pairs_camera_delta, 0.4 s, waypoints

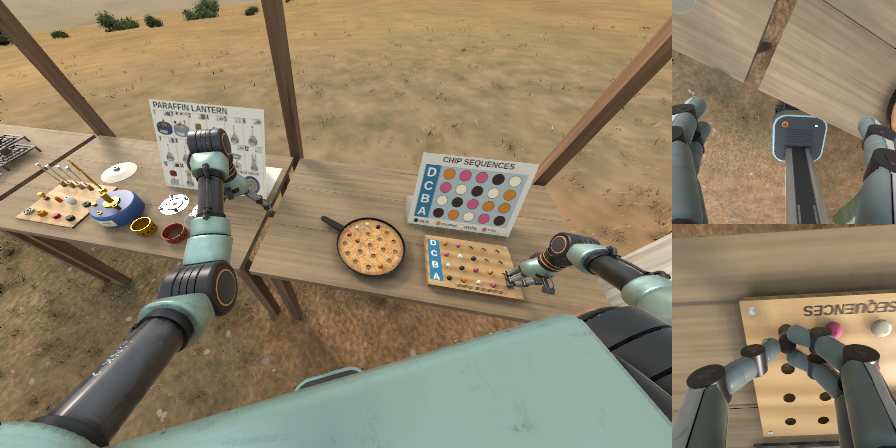R 613 203 764, 0 61 79, -98 -15 11, 5, tips 0 -12 145, 12 11 146, -12 9 146. L -283 -34 690, 0 61 79, 97 -19 14, 126, tips 0 75 145, 12 -74 147, -12 -74 147. Base. Camera 793, 0 -61 -79

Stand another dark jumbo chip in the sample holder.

R: position x=+1 y=+12 z=+17 rotation rx=+0.0 ry=+0.1 rz=-0.1 grip=-5 thumb thumb_x=+0 thumb_y=+9 thumb_z=-3 index index_x=+0 index_y=-8 index_z=-3 middle middle_x=+0 middle_y=-4 middle_z=-1 | L: position x=+0 y=+0 z=+0 | base forward=+0 left=+0 turn_left=+0.0
